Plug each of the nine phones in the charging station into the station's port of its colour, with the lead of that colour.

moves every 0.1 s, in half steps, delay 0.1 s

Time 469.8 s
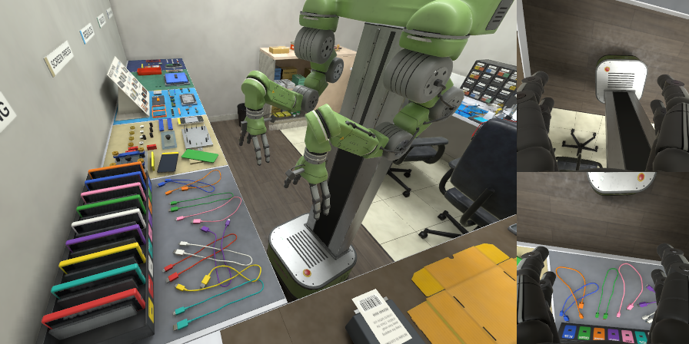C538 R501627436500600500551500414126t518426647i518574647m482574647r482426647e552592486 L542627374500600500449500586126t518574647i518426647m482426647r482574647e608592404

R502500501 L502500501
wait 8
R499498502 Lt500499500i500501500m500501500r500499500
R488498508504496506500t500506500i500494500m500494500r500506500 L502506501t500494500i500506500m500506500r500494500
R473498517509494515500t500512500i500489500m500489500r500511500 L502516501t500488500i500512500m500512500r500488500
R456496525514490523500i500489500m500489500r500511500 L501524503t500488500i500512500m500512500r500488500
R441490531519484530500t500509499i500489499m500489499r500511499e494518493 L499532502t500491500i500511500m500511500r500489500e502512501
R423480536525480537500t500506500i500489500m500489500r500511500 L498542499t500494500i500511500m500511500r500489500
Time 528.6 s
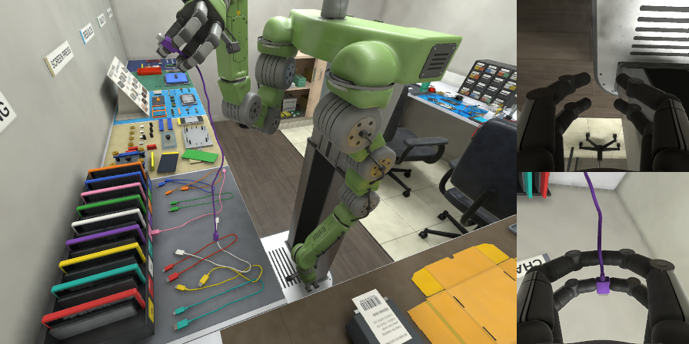C538 R468526351474546415575454452000t519493629i518503629m482513629r482486629e491573415 L567758373525596510465500594030t518523647i518477647m482477647r482523647e587631380

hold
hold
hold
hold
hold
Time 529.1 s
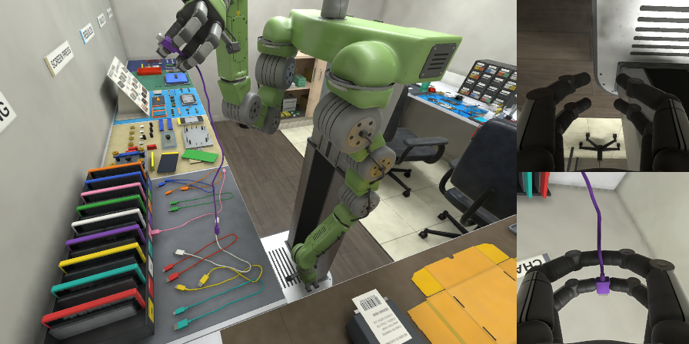C538 R468526351474546415575454452000t519493629i518503629m482513629r482486629e491573415 L567758373525596510465500594030t518523647i518477647m482477647r482523647e587631380

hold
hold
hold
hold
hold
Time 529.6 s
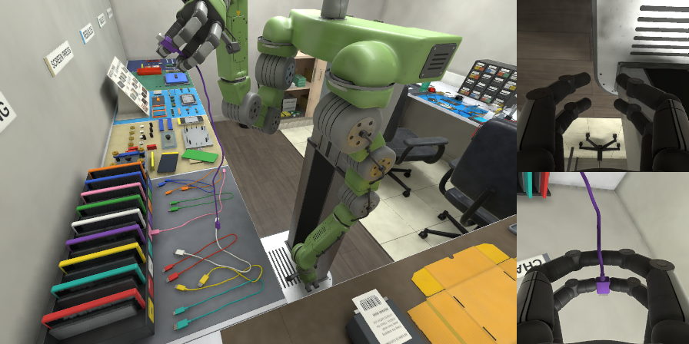C538 R468526351474546415575454452000t519493629i518503629m482513629r482486629e491573415 L567758373525596510465500594030t518523647i518477647m482477647r482523647e587631380

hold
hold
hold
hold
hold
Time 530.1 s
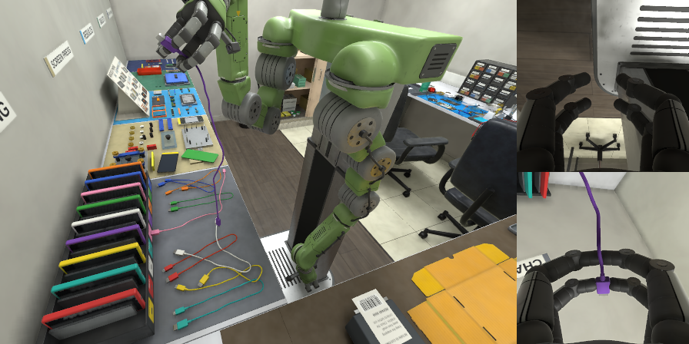C538 R468526351474546415575454452000t519493629i518503629m482513629r482486629e491573415 L567758373525596510465500594030t518523647i518477647m482477647r482523647e587631380

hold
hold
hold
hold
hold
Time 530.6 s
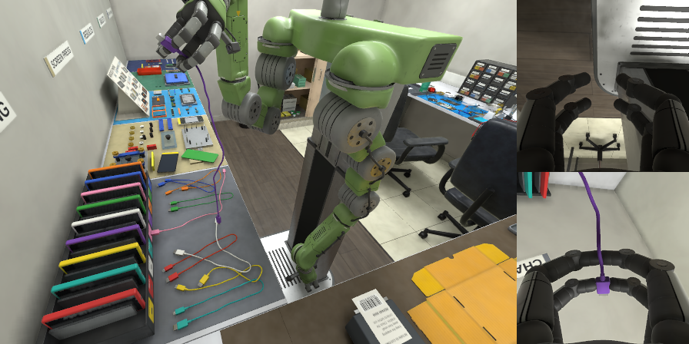C538 R468526351474546415575454452000t519493629i518503629m482513629r482486629e491573415 L567758373525596510465500594030t518523647i518477647m482477647r482523647e587631380

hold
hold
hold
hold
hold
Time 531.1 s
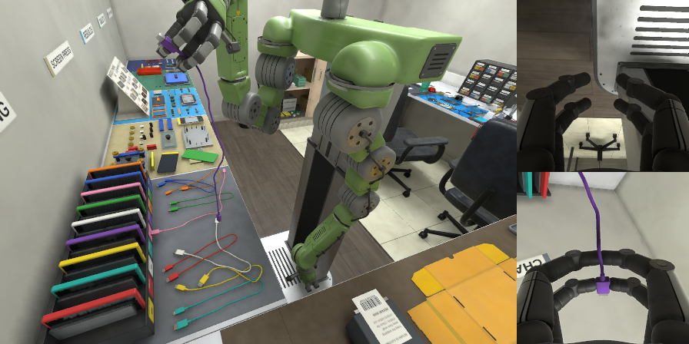C538 R468526351474546415575454452000t519493629i518503629m482513629r482486629e491573415 L567758373525596510465500594030t518523647i518477647m482477647r482523647e587631380

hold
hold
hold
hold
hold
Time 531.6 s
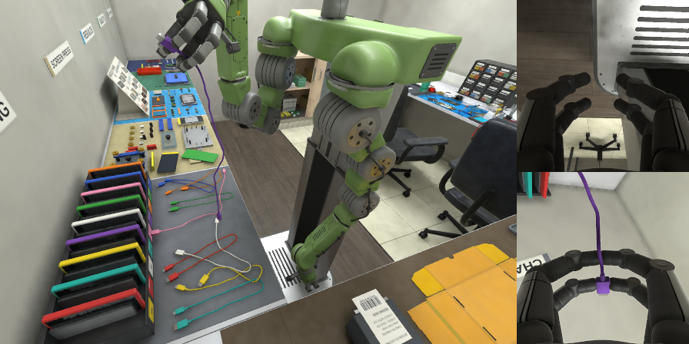C538 R468526351474546415575454452000t519493629i518503629m482513629r482486629e491573415 L567758373525596510465500594030t518523647i518477647m482477647r482523647e587631380

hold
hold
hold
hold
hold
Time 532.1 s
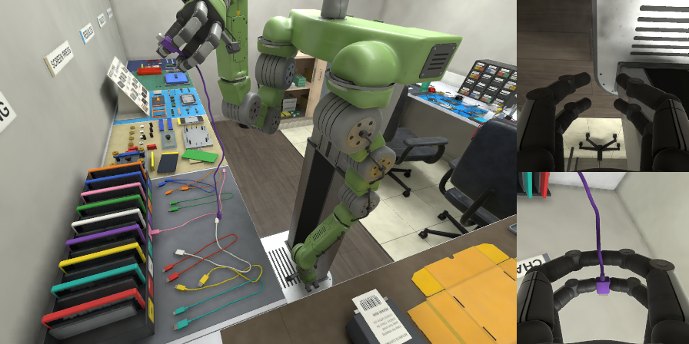C538 R468526351474546415575454452000t519493629i518503629m482513629r482486629e491573415 L567758373525596510465500594030t518523647i518477647m482477647r482523647e587631380

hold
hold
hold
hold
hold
R498504516497498503500
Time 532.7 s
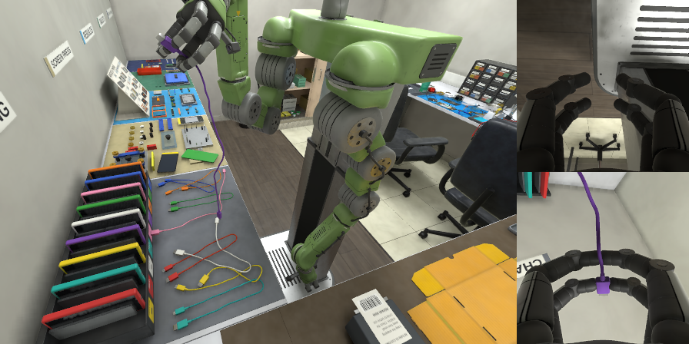C538 R468526351474546415575454452000t519493629i518503629m482513629r482486629e491573415 L567758373525596510465500594030t518523647i518477647m482477647r482523647e587631380

R491512535495496505500
R482520566490490506500e464546547 Le500502500
R473528594486486509500e446562571 Le498500500
R466530615486484509500e439566600 Le496500499
R463528625485484509500e444558620 Le496498499
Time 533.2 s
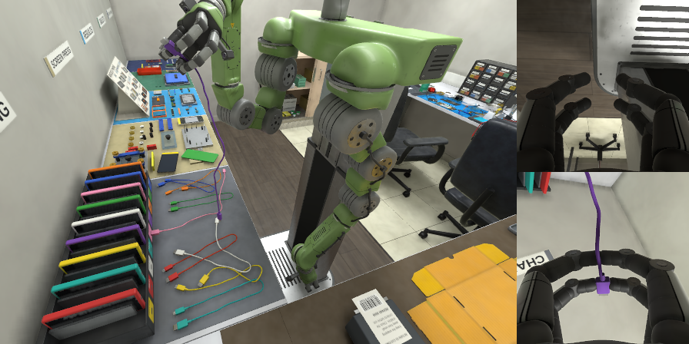C538 R465530363477538410580455461000t519493629i518503629m482513629r482486629e484583425 L567758373525596510465500594030t518523647i518477647m482477647r482523647e587631380

R462526629488484507500e454552629 Le496498499
R461524628490486506500
R461524626494490507500
R461524626496496509500
R463524627499504512500
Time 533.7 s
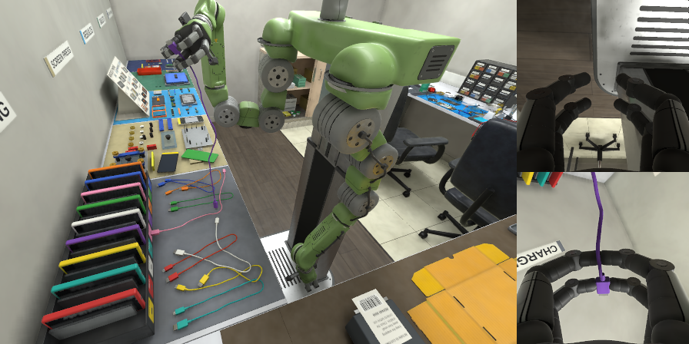C538 R455537397486526405587458476000t519493629i518503629m482513629r482486629e474596457 L567758373525596510465500594030t518523647i518477647m482477647r482523647e586631380

R463526625501510513500
R465530617505516514500
R468538605507522514500
R475556578510526509500
R483576545515526499500e555542493
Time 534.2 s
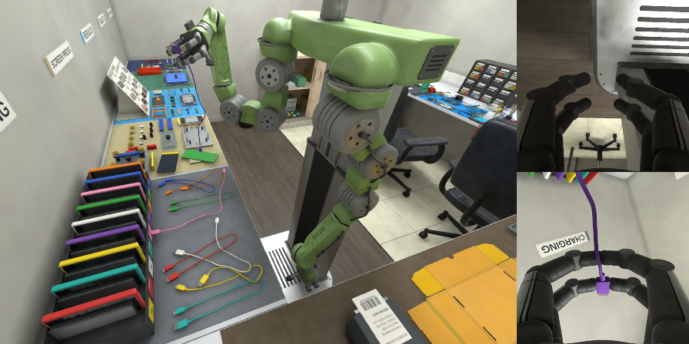C538 R445545430472525407588469465000t519493629i518503629m482513629r482486629e480603478 L567758373525596509465500594030t518523647i518477647m482477647r482523647e586631380

R488598505519524488500
R494612476522522479500
R495614460525522475500
R493608453527522474500
R492600449529522474500e555514443
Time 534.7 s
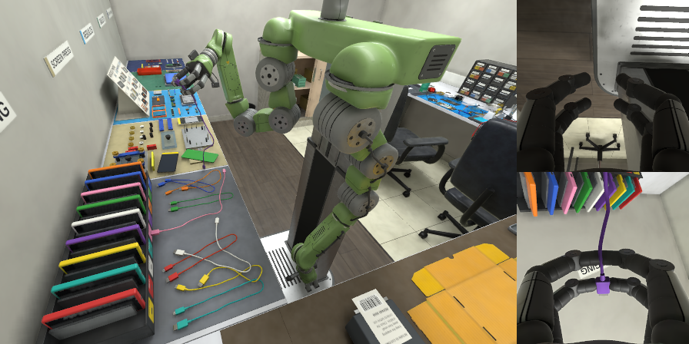C538 R441572431456543421574468441000t519493629i518503629m482513629r482486629e495616469 L567758373525596509465500594030t518523647i518477647m482477647r482523647e586631380

R492594447533524475500e557502450 Le504502501
R495592443534524477500e546500462
R494594441534522477500e529504472
R490596440531518481500e520504478
R488602439529516482500e514506483
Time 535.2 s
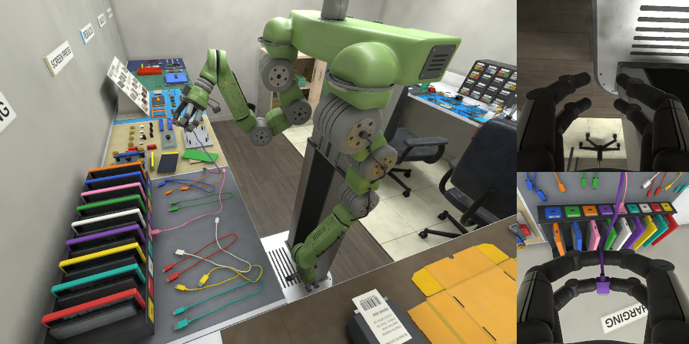C538 R439599417455573448552474419000t519493629i518503629m482513629r482486629e507618458 L567758373525596509465500594030t518523647i518477647m482477647r482523647e586631380

R488608439529514484500e504514484
R488612439526510486500e495522480
R487614435522508485500
R486614433520508484500
R486612431519506482500
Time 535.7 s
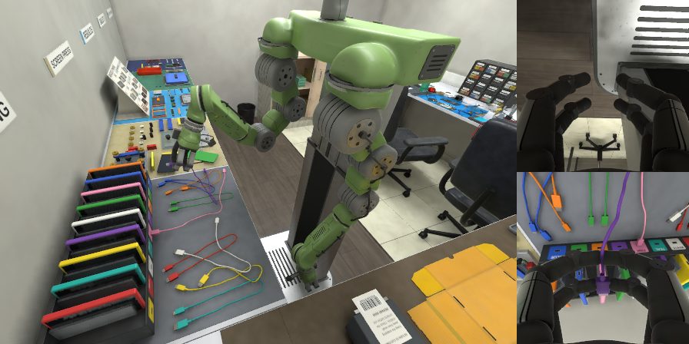C538 R436629402464590474539490409000t519493629i518503629m482513629r482486629e507622452 L567758373525596509465500594030t518523647i518477647m482477647r482523647e587631380

R484608430515504481500
R481602434513504481500
R479592441511504482500
R476570455507502489500
R475548469503500495500
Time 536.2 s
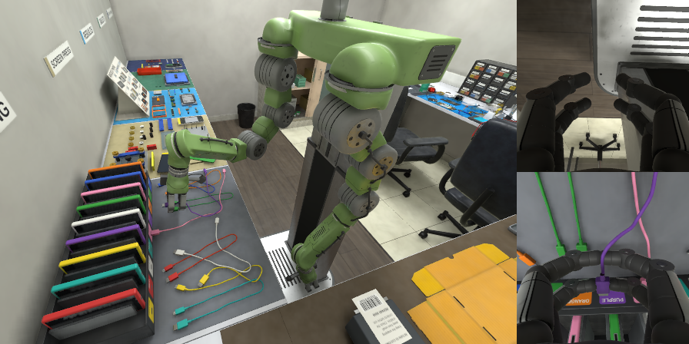C538 R433658385479597491534499406000t519493629i518503629m482513629r482486629e498624440 L567758373525596509465500594030t518523647i518477647m482477647r482523647e587631380

R480526483
R485508492
R492500498
R498498500498500500500
R500500500
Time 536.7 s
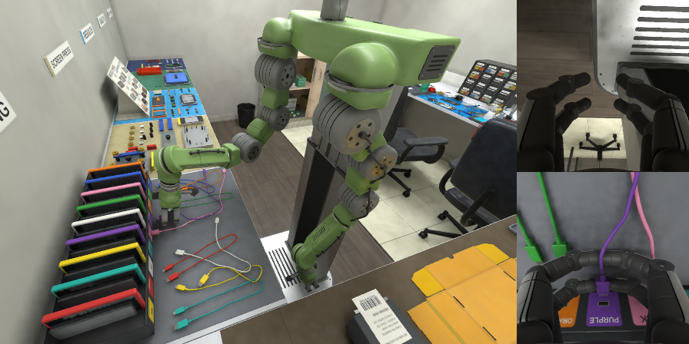C538 R428665380482598493534500406000t519493629i518503629m482513629r482486629e493624436 L567758373525596510465500594030t518523647i518477647m482477647r482523647e587631380

hold
hold
hold
hold
hold
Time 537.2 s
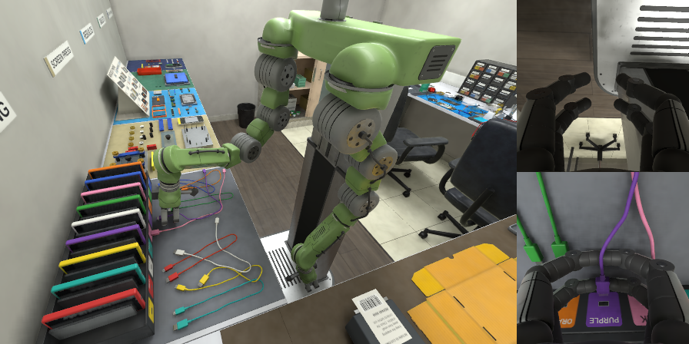C538 R428665380482598493534499406000t519493629i518503629m482513629r482486629e493624436 L567758373525596510465500594030t518523647i518477647m482477647r482523647e587631380

hold
hold
hold
hold
hold
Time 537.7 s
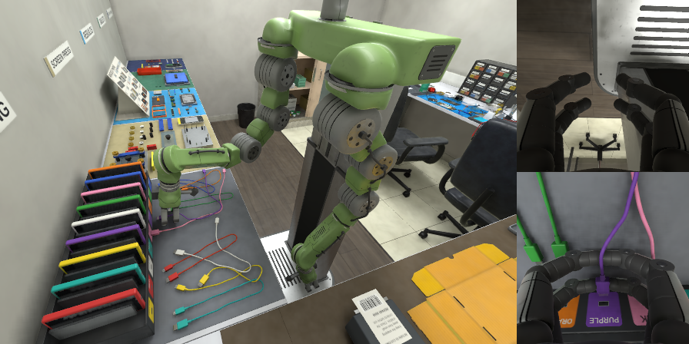C538 R428665380482598493534499406000t519493629i518503629m482513629r482486629e493624436 L567758373525596510465500594030t518523647i518477647m482477647r482523647e587631380

R498498501500500502500
R494498499499500504500
R492498498497502505500
R490498498497500505500
R490498498499500506500
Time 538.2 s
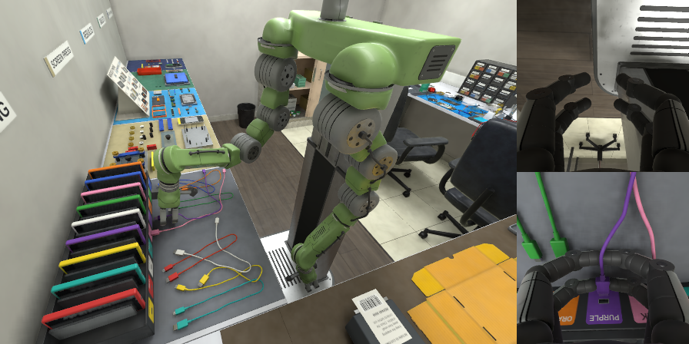C538 R427665380480598492533499406000t519493629i518503629m482513629r482486629e493624436 L567758373525596510465500594030t518523647i518477647m482477647r482523647e587631380

R490498498499500506500
R492498498
R492498498500500502500
R490500498
R490500498
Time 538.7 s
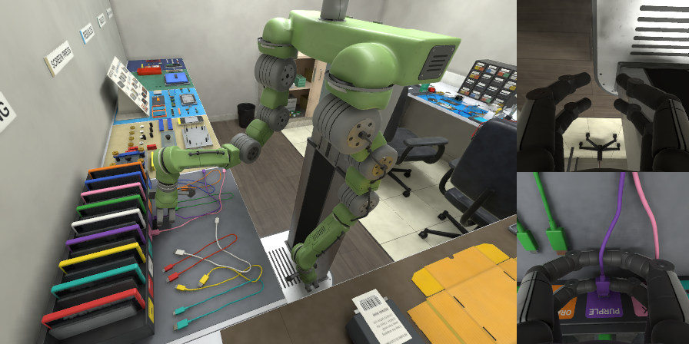C538 R424665379476597491534499406000t519493629i518503629m482513629r482486629e493624436 L567758373525596510465500594030t518523647i518477647m482477647r482523647e587631380

R490498498
R490498498m500474482
R492498498
hold
hold
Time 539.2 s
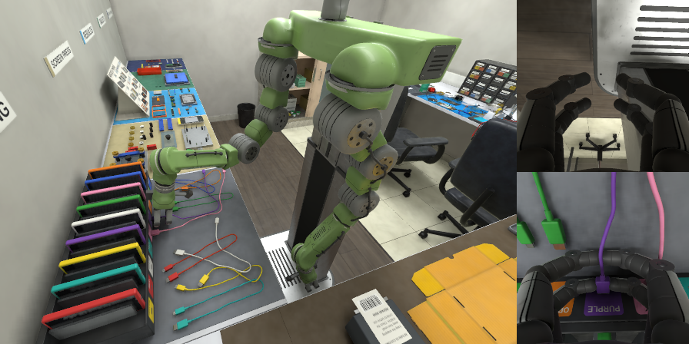C538 R422665378476597491534500406000t519493629i518503629m482513630r482486629e491624435 L567758373525596509465500594030t518523647i518477647m482477647r482523647e587631380

R500500500
hold
hold
hold
hold
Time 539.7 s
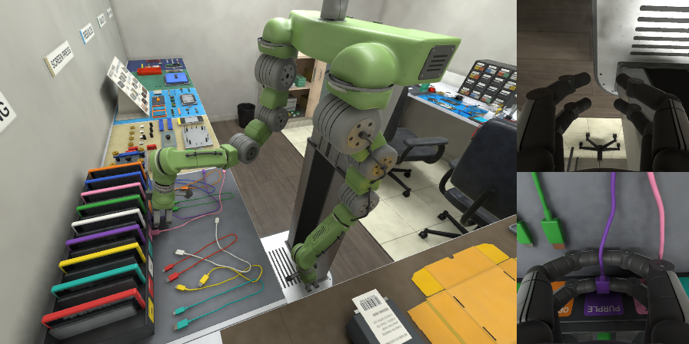C538 R422665378476597491534499406000t519493629i518503629m482513630r482486629e491624435 L567758373525596510465500594030t518523647i518477647m482477647r482523647e587631380

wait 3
R490500498
R483500496
R483498496
R479498493
hold
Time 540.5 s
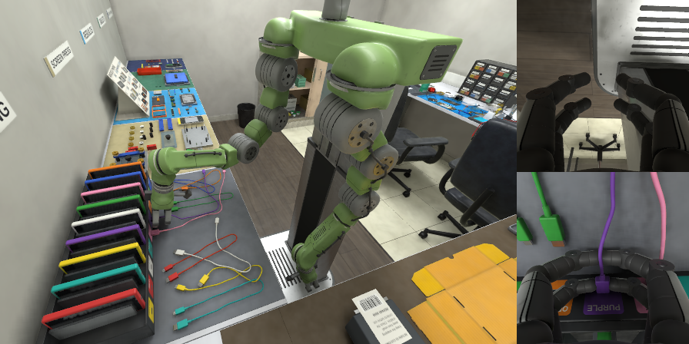C538 R421665378476597491534499406000t519493629i518503629m482513629r482485629e490623434 L568758373525596509465500594030t518523647i518477647m482477647r482523647e587631380

hold
R486500497
R492500498
R498500501
R500500502
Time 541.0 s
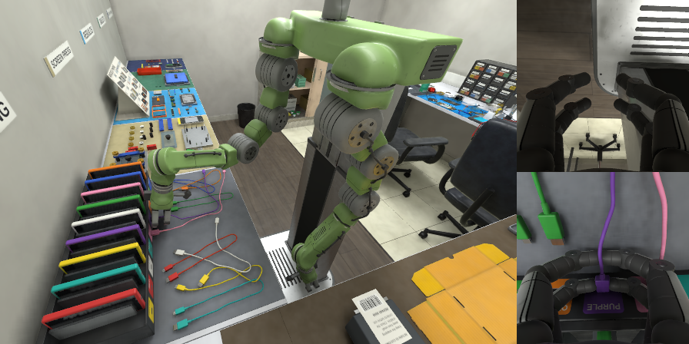C538 R421665378476597491534499406000t519493629i518503629m482513629r482485629e490623434 L568758373525596509465500594030t518523647i518477647m482477647r482523647e587631380

R501500502
hold
hold
hold
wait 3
R503502503t499513491i500479483m500477485r500523486
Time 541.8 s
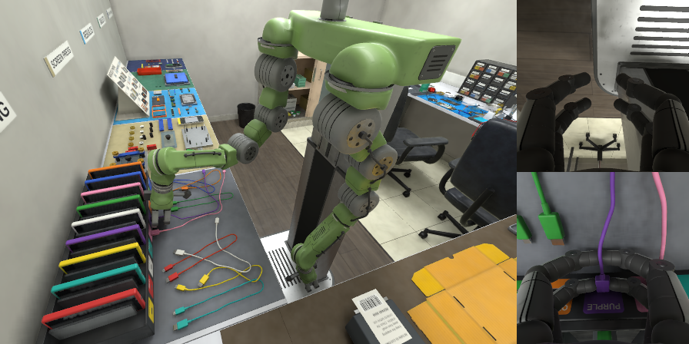C538 R421665378476597491534499406000t519493629i518503629m482513630r482486629e490624434 L567758373525596510465500594030t518523647i518477647m482477647r482523647e587631380

Rt500502497i500494493m500489493r500512493
Rt500489501i500513500m500504500r500497500
Rt500484503i500520501m500510501r500491501
R502500500i500520502m500511502r500490502
Rt500492502i500513502m500510502r500491502
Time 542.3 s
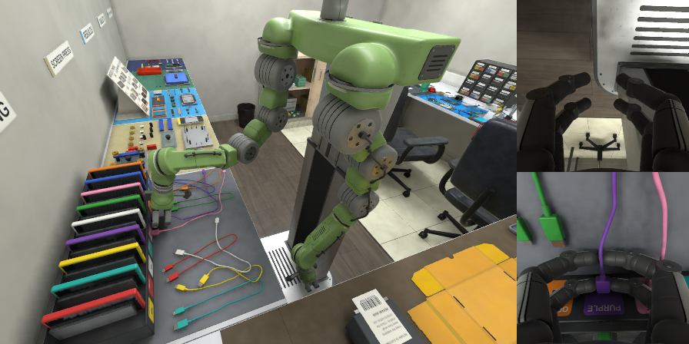C538 R421665378476597491534499406010t519485630i518511629m482516629r482484629e491624434 L567758373525596510465500594030t518523647i518477647m482477647r482523647e587631380

Ri500505501m500504501r500497501
Rt500499499i500501500m500501500
Rt500500499
Rm500499500
hold
hold
R501498502
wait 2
R502498500
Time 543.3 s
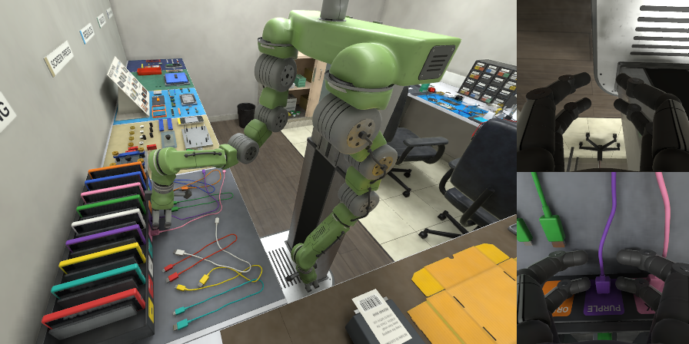C538 R421665378476597491534499406030t519477631i518523631m482523631r482477631e491624434 L567758373525596510465500594030t518523647i518477647m482477647r482523647e587631380

R504496501
R506492501
R505488503
R505482503
R505482503
R505486503
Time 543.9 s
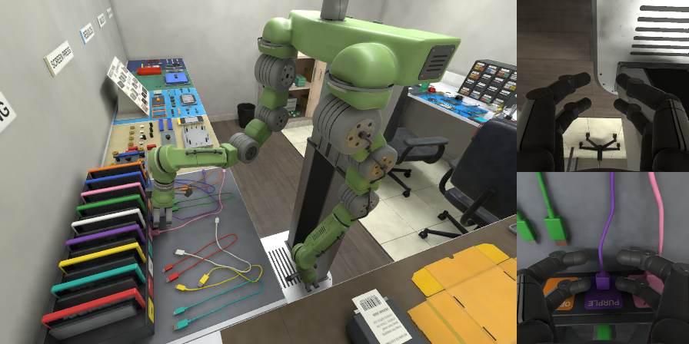C538 R422662378476597491534499406030t519477631i518523631m482523631r482477631e491623435 L567758373525596510465500594030t518523647i518477647m482477647r482523647e587631380

R503490503
hold
R502498500
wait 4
R500498500
hold
hold
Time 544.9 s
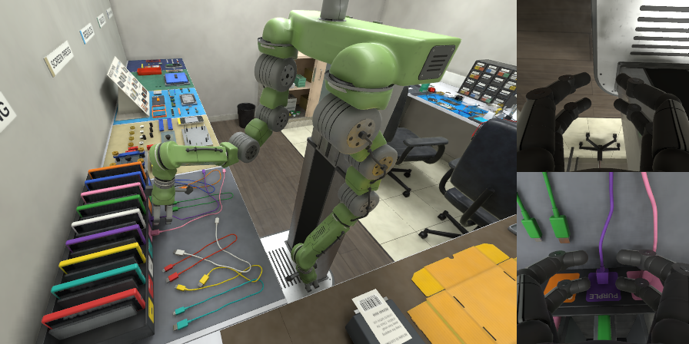C538 R423660378476597491534499406030t519477631i518523631m482523631r482477631e491622435 L567758373525596510465500594030t518523647i518477647m482477647r482523647e587631380

hold
R519498498501508496500i500499500m500499500r500501500
R543496494502520492500t500504498i500494497m500494497r500507497
R577494490503534488500t500502500i500498500m500498500r500502500
R602494486504544483500t500503499i500495498m500495498r500505498
R613494484503550478500t500507498i500490496m500490496r500510496
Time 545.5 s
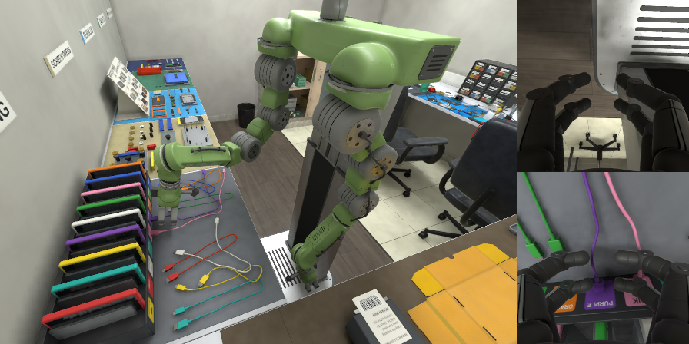C538 R432660377480598495520499402024t519479630i518519629m482519629r482480629e494621434 L567758373525596510465500594030t518523647i518477647m482477647r482523647e587631380

R609492483501550478500t500499500i500499500m500499500r500501500
R583494487500540484500t500499501i500503502m500503502r500497502
R555496493501526488500t500497502
R527500498500514492500
R508500500
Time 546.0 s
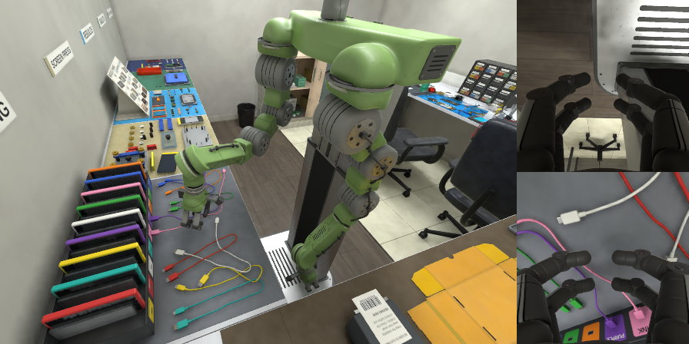C538 R456658373494600501482500402022t519480630i518518630m482518630r482481630e501615435 L567758373525596510465500594030t518523647i518477647m482477647r482523647e587631380

hold
hold
B502504500
B509514500
B519526499
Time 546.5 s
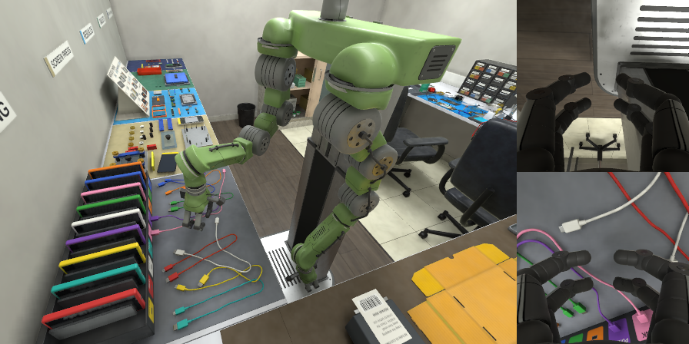C538 R457658373496600501480500402023t519480631i518520630m482520630r482480631e501614434 L567758372525596509465500594030t518523647i518477647m482477647r482523647e587631379

B526537499
B528541499
B526539499
B520529500
B511516500
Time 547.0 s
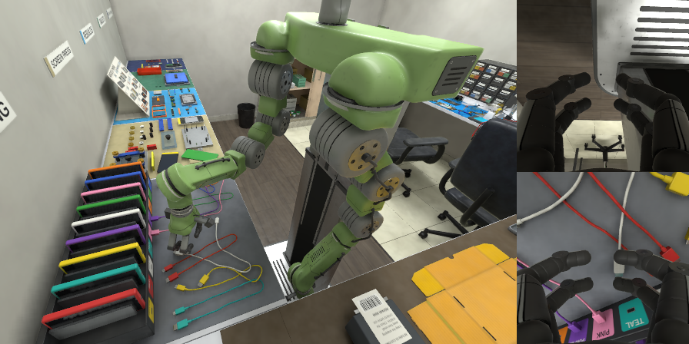C538 R451659350496600502479501402023t519480631i518520630m482520630r482480631e496614413 L561759350525596510465500594030t518523647i518477647m482477647r482523647e581631358

hold
hold
hold
hold
hold
